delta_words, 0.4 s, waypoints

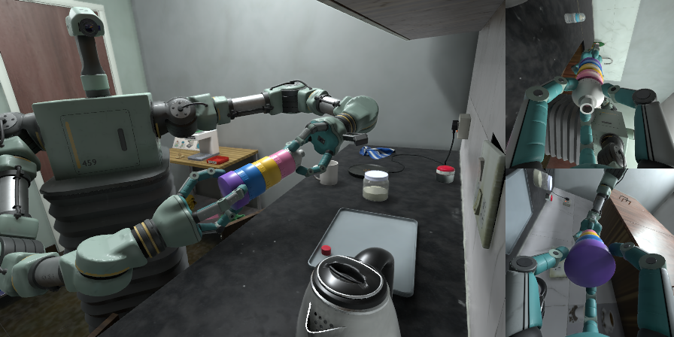R -55 200 483, 82 -22 53, -6 -95 -30, 68, tips 0 -44 146, 40 16 146, -33 22 146. L 72 164 567, -81 24 -54, 9 -85 -52, 41, tips 0 27 145, 30 -10 146, -18 -19 144. Base. Camera 469, -2 31 95, 100 8 0

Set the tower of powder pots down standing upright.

R left 20 down 5 near 15 tipaway 0 open 34t500480500i512515501m483507501 L right 40 away 30 tipaway 13 ccw 3 tipright 5 close 13t499471485i455517471m530525478 B500500500
